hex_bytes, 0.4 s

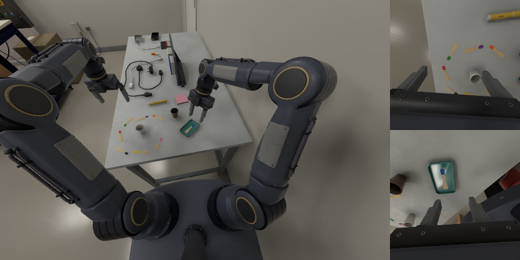R 6 497 406, -23 93 -28, 78 0 -63, 55. L -386 442 465, 0 100 0, 100 0 8, 110. Camera 618, 0 84 55, 100 0 0

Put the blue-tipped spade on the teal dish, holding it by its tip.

done
